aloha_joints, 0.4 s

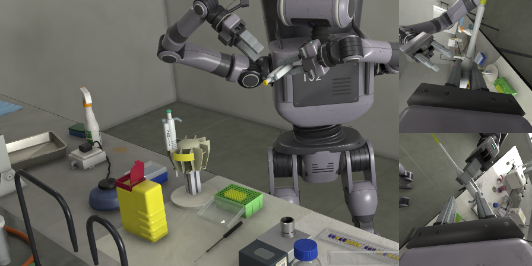R joints -22 115 67 100 -39 76 -71, 381 -240 433, 39 66 -64, 77 15 62, 46. L joints 108 0 -81 54 -17 71 -149, 400 -161 386, -48 -82 -31, 8 31 -95, 23. Torso joints 390. Camera 2086 -325 912, -92 -6 -39, -2 99 -10
[1.878, -0.008, -1.416, 0.936, -0.298, 1.247, -2.599, 0.25, -0.388, 2.003, 1.174, 1.742, -0.682, 1.324, -1.237, 0.49, 0.390]

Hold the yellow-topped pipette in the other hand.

[1.946, 0.042, -1.496, 0.997, -0.392, 0.965, -2.447, 0.00, -0.316, 1.901, 1.147, 1.922, -0.908, 1.146, -0.867, 0.44, 0.391]
